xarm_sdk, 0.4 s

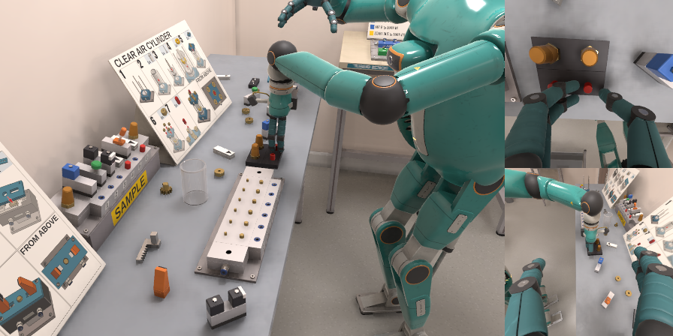R 388 -146 1141, 38 77 -52, 91 -40 8, 126, tips 0 -75 146, 12 74 147, -12 74 147. L 497 56 884, 1 0 -100, -33 -94 0, 28, tips 0 23 146, 12 -22 147, -12 -22 147. Base. Camera 692 1059 1438, -10 -84 -53, -99 12 0
right.set_servo_cartesian([388.3, -145.8, 1141.1, 171.1, -58.3, 74.1])
right.set_gripper_position(850)
right.move_thumb(0.0, -74.9, 145.6)
right.move_index(11.5, 73.6, 146.7)
right.move_middle(-11.5, 73.6, 146.7)
left.set_servo_cartesian([497.2, 56.2, 884.2, -179.8, -0.5, -19.5])
left.set_gripper_position(189)
left.move_thumb(0.0, 23.3, 145.9)
left.move_index(11.5, -21.8, 146.8)
left.move_middle(-11.5, -21.8, 146.8)
base.move(0.0, 0.0, 0.0)

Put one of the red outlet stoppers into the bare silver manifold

left.set_servo_cartesian([497.2, 56.2, 882.1, -179.8, -0.5, -19.5])
left.set_gripper_position(102)
left.move_thumb(0.0, 16.2, 145.9)
left.move_index(11.5, -15.1, 146.8)
left.move_middle(-11.5, -15.1, 146.8)
